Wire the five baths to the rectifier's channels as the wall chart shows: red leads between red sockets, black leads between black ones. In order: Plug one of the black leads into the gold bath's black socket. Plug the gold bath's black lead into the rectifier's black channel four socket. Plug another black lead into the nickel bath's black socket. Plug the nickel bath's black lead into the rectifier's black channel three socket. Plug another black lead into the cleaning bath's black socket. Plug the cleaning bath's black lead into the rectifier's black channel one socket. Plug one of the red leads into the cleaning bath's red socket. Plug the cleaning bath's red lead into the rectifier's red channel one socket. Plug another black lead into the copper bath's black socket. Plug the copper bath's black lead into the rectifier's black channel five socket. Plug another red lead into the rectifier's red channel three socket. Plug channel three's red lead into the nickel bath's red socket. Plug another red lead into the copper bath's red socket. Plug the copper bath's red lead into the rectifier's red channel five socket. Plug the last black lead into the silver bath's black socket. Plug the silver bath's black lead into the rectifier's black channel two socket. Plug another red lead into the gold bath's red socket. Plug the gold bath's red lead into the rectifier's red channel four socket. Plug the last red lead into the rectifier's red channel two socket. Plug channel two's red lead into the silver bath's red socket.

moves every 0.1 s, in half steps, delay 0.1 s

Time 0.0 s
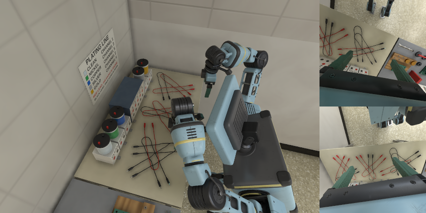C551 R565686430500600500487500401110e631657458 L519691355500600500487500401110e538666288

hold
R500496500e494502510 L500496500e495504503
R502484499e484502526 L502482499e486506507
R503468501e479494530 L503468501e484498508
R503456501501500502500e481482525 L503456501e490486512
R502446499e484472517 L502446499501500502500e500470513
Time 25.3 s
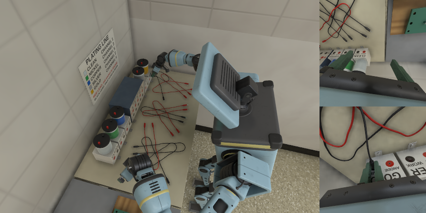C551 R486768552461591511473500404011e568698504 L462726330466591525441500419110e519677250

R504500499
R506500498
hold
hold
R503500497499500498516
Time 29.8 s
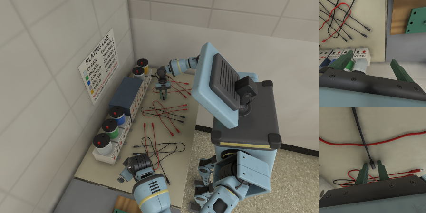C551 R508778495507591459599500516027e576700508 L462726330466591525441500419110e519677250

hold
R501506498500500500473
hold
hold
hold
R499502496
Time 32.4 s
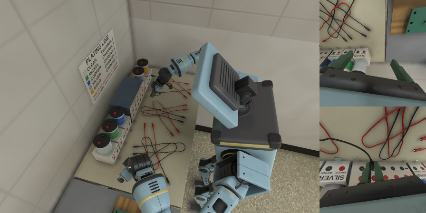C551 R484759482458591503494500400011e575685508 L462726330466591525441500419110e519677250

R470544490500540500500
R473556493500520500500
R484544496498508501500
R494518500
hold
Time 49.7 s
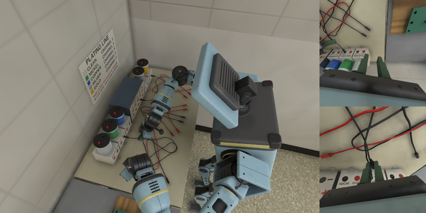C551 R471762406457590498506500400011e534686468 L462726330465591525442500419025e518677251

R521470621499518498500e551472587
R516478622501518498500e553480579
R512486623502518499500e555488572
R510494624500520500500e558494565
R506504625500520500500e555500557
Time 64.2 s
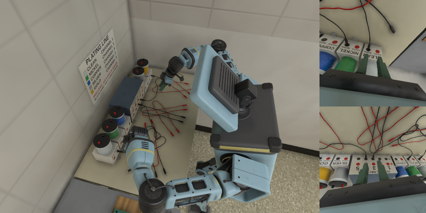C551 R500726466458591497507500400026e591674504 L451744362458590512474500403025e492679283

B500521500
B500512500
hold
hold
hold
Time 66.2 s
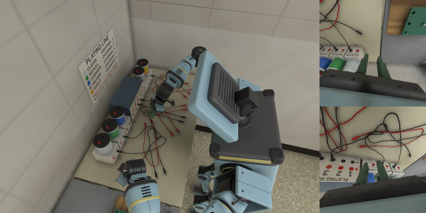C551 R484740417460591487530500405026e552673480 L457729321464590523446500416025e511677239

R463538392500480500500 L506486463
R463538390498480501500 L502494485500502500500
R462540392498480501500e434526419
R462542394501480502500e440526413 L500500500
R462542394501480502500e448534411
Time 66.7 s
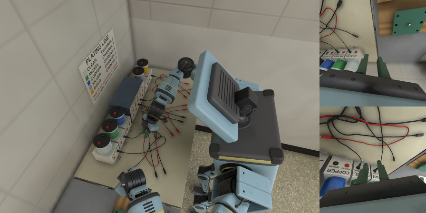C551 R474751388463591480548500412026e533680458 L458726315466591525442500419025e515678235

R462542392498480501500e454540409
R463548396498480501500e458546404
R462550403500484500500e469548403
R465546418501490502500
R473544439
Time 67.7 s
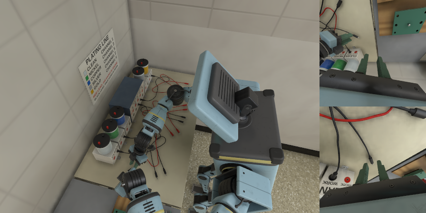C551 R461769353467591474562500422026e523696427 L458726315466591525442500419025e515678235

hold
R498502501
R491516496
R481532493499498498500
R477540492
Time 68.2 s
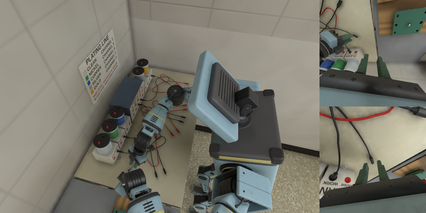C551 R459771353467591474563500422026e523699425 L458726315466591525442500419025e515678235

R479538491
R488526493
R495512495
hold
hold
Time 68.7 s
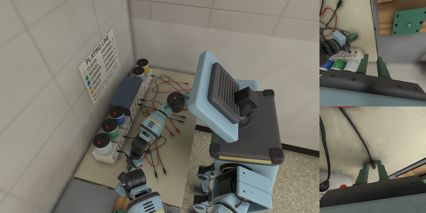C551 R455777352468591473563500422026e523704420 L458726315466591525442500419025e515678235

hold
hold
R498506501500500500474
hold
hold
hold
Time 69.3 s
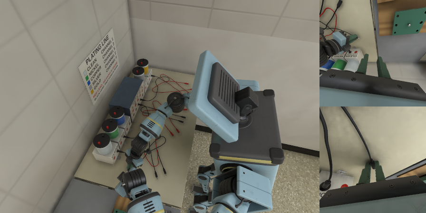C551 R455777352467591474563501422011e523704420 L458726315466591525442500419025e515678235

R505500495
R505480505e498480515
R505454524498500501500e496462538
R507436560500508500500e501448570
R514438587500518500500e508444589
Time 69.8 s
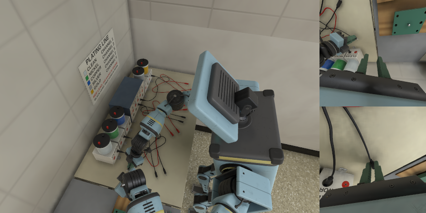C551 R456769358467591474561500421011e523697428 L458726314466591525442500419025e515678235

R516446603500528500500e516446595
R520458609499536498500e523452589
R519470613501538498500e528462584
R518476615502538499500e533468580
R518484617500538500500e539474579
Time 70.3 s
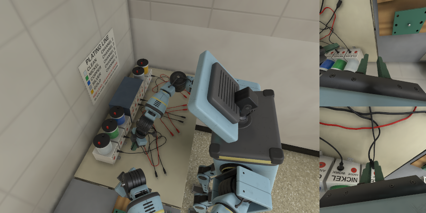C551 R461759384461591484537500407011e529685452 L458726315466591525442500419025e515678235

R518486617500538500500e541478572
R518494617501538498500e542486567
R516500618501538498500e543492563
R516506618500538500500e543496557
R516508616500540500500
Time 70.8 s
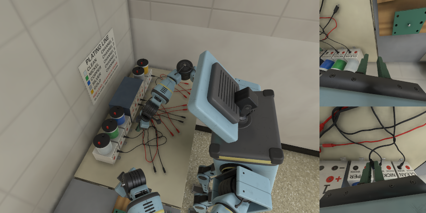C551 R466757419458591500499500400011e541681470 L458726315466591525442500419025e515678235

R515522614502538499500
R511538607502534499500
R505548586502522499500e523522525
R502552558e512520513
R500536529
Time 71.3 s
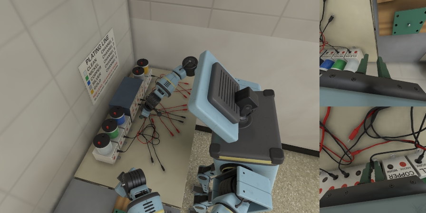C551 R468766442459591511474500403011e548686478 L458726315466591525442500419025e515678235

R501518510
hold
hold
hold
hold
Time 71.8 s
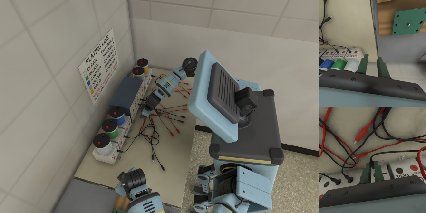C551 R469769445459591511474500403011e549687479 L458726315466591525442500419025e515678235

hold
hold
hold
R486496502
R472494506499502498500
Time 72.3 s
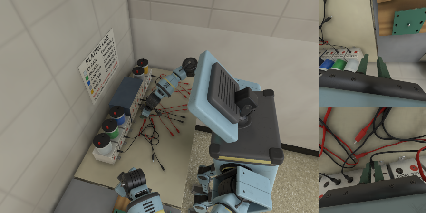C551 R468769445459591511474500403011e548688478 L458726315466591525442500419025e515678235

R469496507
R471498508500500500500
R477500506
R483500507
R487500504
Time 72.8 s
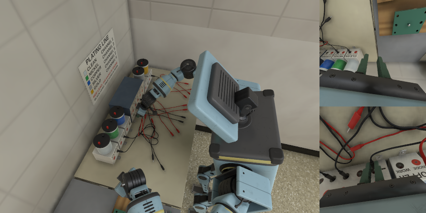C551 R461768446460591511474500403011e545689475 L458726315466591525442500419025e515678235

R488500503
R490500503
hold
hold
hold
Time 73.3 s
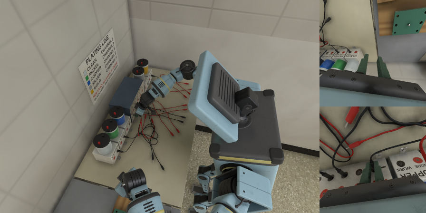C551 R459768447460591511474500404011e544689474 L458726315466591525442500419025e515678235

hold
R488500503
R481502505
R477502506
R475502507
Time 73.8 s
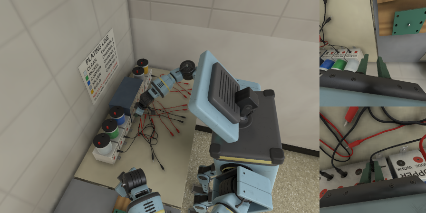C551 R458768447461591511474500404011e543690473 L459726314466591525442500419025e515678235

R481502505
hold
R492502502e500494500
R502500499e505490505
R504500499
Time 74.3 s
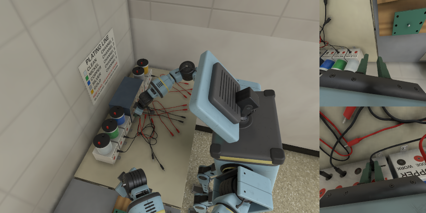C551 R458768447461591511474500403011e543689473 L458726315466591525442500419025e515678235

hold
hold
hold
hold
hold
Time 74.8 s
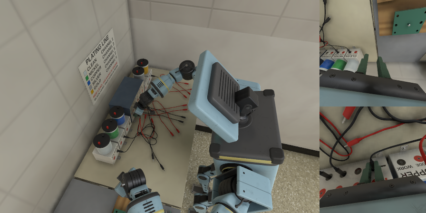C551 R458768447460591511474500403011e544689473 L458726315466591525442500419025e515678235

hold
R504500499500500500515
hold
hold
hold
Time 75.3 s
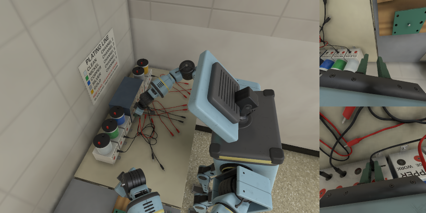C551 R458768447459591511474500403011e544689473 L458726315466591525442500419025e515678235

hold
hold
R500498500 L501500502
R508484500 L506506521
R522462498 L513514548
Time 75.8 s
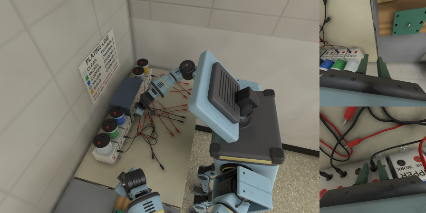C551 R459767447460591511474500403026e544688474 L458727316466591525442500419025e514678236

R540438501500498500500 L522520579500506500500
R556424507500494500500e547452541 L528526600500512500500e449488562
R564420513500488500500e563450547 L531532612500518500500e442488574
R571422517499484498500e574458550 L532532614500520500500e444494582
R575424523499480498500e585468551 L532532614500520500500e448502587
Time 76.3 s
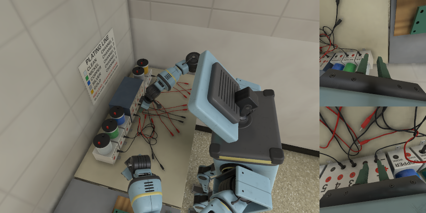C551 R472750449459591509480500402026e558677485 L465733339469591528434500425025e501676253

R576426528500476500500e590474547 L529532612500520500500e453506592
R577430530500476500500 L531534612500520500500e458510595
R578436532500474500500 L532534614501520502500e465512597
R569446531499476498500 L532534614502520499500e472514599
R558456528499482498500 L530532614502520499500
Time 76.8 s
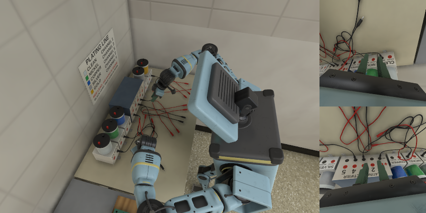C551 R492731456457590500501500400026e583673496 L473742370474591533421500438025e490678280

R536476517499490498500 L529536612500518500500
R515488508 L529534610501518502500
L529536610500518500500e500524604
R501498502500500500500 L529538610502520499500e508526604
L529538610502520501500e516532603
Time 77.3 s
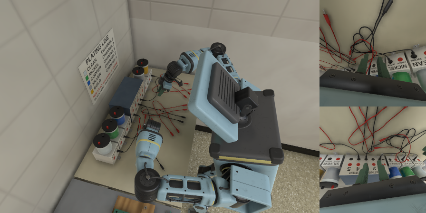C551 R498726459458591497507500400026e589674498 L480752400481591537412500453025e489686309

R500500500 L529538610501520502500e524536601
L526542609500520500500e531542603
L524546608502516499500e541544601
R500498500 L518544593502510501500
L512542571
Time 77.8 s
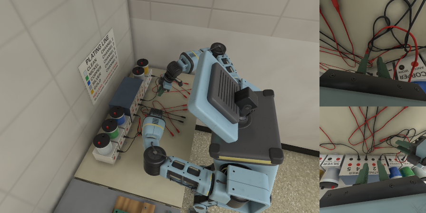C551 R498726459458591497507500400026e590674498 L488763430487591540405501469025e498696336

L506530542
L500514516
hold
L498502499
hold
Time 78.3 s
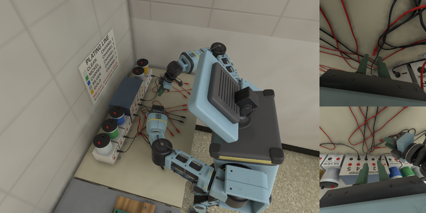C551 R498726459458591497507500400026e590674498 L489769437487591540405500469025e502700342

hold
L495516504500500500492
L488534508500498500500
L489542511
L489538513
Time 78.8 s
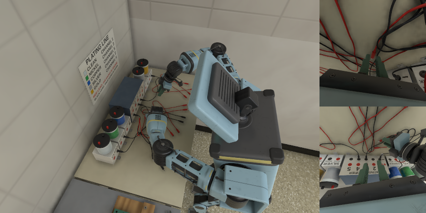C551 R498726459458591497507500400026e590674498 L487776439487591540405500469017e505704344

L494526510
L497512505
hold
hold
hold
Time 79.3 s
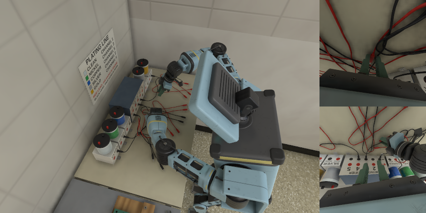C551 R499726459458591497507500400026e590674498 L486777440486591540405500468017e507707346

hold
L499508502500500500482
hold
hold
hold
L503504503
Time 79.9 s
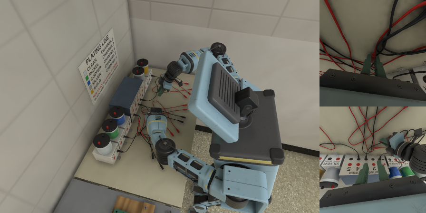C551 R498726459458591497507500400026e589674498 L486777440486591539405499468011e507707346

L499482496
L493458481501500498500e472468473
L476440451502492499500e452450447
L464438425500482500500e446446426
L458448410499472498500e452450418
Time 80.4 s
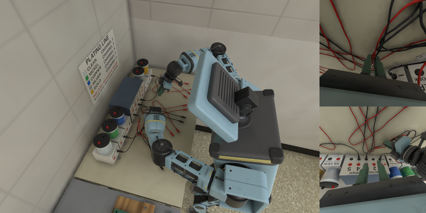C551 R499726459458591496507500400026e590674498 L481766431484590539407500462010e498698335

L455460405499462498500e461456420
L454468401498458499500e467462420
L453478399498460501500e474470422
L451482398500460500500e478476421
L448484396500460500500e485478423
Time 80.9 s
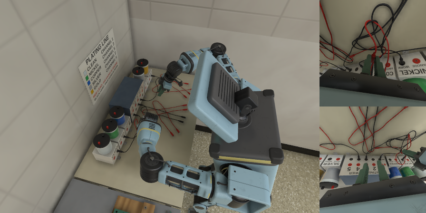C551 R498726459458591497507500400026e590674498 L469758404471590531427500432010e490688314

L450496396498460499500e488488427
L449496398500460500500e493488429
L451508399500458500500
L448508402500458500500
L450526402498460499500
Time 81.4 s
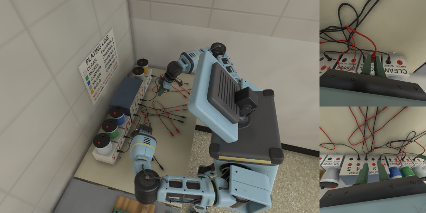C551 R499726459458591497508500400026e590674498 L456758377462591518458500409010e488686295

L452536410498464501500e502512454
L460546430498478501500
L469550457500492500500
L484538480
L494516493
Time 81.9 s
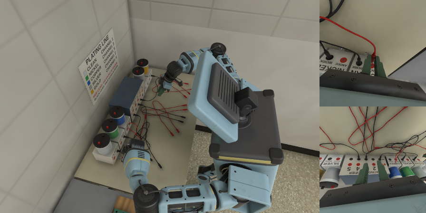C551 R498726459458591497507500400026e590674498 L447768361460591511475500403010e488692286

L500504500
hold
hold
hold
L488496503499500498500
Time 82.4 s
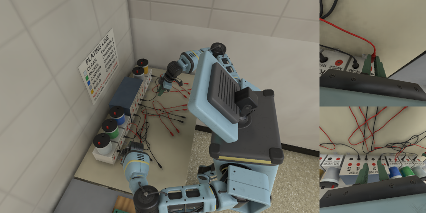C551 R498726459458591497507500400026e590674498 L447770361459591511474500403010e488692286

L476492509499502496500
L472494510
L473498508
L479500506
L485498504
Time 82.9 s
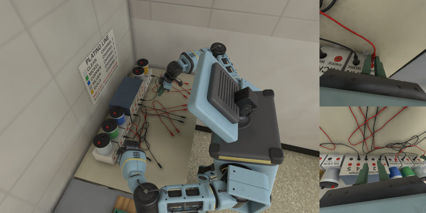C551 R498726459458591497507500400026e590674498 L441769363461592511474500404010e488693290

L486500502
L487500504
L491500505e500494508
hold
hold
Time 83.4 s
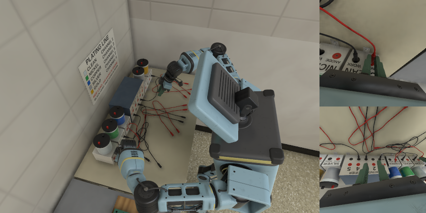C551 R499726459458591497507500400026e590674498 L438768363461592510474500403010e488692292

hold
L487500504
L477500506
L471498508
L469498507
